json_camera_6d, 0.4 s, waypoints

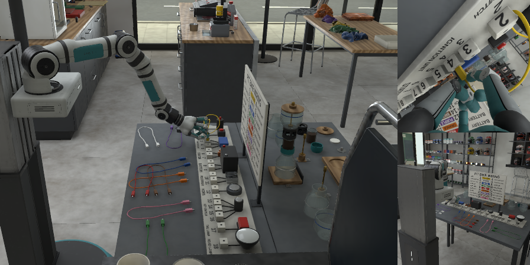R 41 16 2161, 84 48 24, 54 -73 -42, 38, tips 0 28 100, 11 6 142, 16 21 108, -16 21 108, -9 5 141. Base. Camera 1022, 2 -90 -44
{"arm": {"position": [0.041, 0.016, 2.161], "rotation": [0.021, -0.482, 0.876, 0.535, -0.734, -0.417], "gripper": 0.038, "thumb": [0.000, 0.028, 0.100], "index": [0.011, 0.006, 0.142], "middle": [0.016, 0.021, 0.108], "ring": [-0.016, 0.021, 0.108], "little": [-0.009, 0.005, 0.141]}, "base": [0.000, 0.000, 0.000]}

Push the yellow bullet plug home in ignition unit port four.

{"arm": {"position": [0.039, 0.024, 2.165], "rotation": [0.130, -0.477, 0.869, 0.533, -0.706, -0.467], "gripper": 0.038, "thumb": [0.000, 0.028, 0.100], "index": [-0.002, -0.002, 0.135], "middle": [0.016, 0.022, 0.109], "ring": [-0.016, 0.022, 0.109], "little": [0.003, -0.002, 0.135]}, "base": [0.000, 0.000, 0.000]}
